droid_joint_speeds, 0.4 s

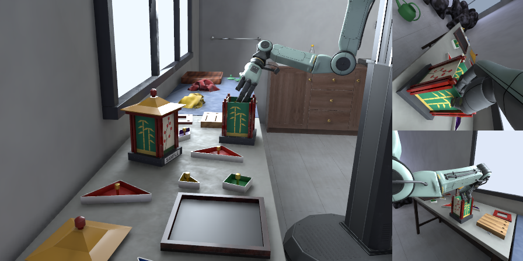R joints 30 0 104 44 -86 -105, 529 -92 168, 44 -11 -89, 33 94 5, 0, tips 19 46 149, 31 65 150, 8 65 150, -13 52 67. Torso joints 826. Base. Camera 943 1405 515, -13 -94 -30, -99 14 0

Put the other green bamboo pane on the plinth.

[0.00, 0.00, 0.00, 0.00, 0.00, 0.00, 0.97, 0.000, -0.012, 0.001, 0.000, 0.008, 0.001, 0.000, 0.008, 0.001, 0.000, 0.000, 0.000, 0.000, 0.000, 0.000, 0.000]
